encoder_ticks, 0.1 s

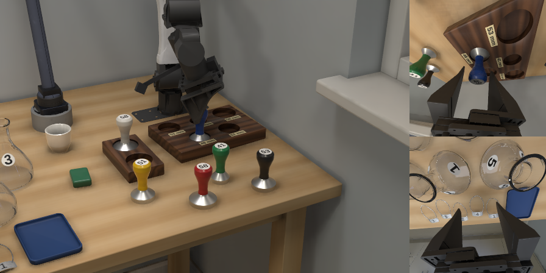R joints 1 25 74 82 91 -3, 398 -301 920, -1 -2 -100, -7 100 -2, 75. L joints 17 -15 124 65 113 76, 274 262 888, 20 35 -92, -87 50 0, 54. Camera 1532 -407 1568, -78 43 -46, 48 88 1
2059,2338,2887,2976,3088,2014,75,2244,1877,3462,2791,3334,2912,54

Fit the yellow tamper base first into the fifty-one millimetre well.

2059,2338,2887,2976,3088,2014,75,2328,1889,3377,2889,3354,2985,54
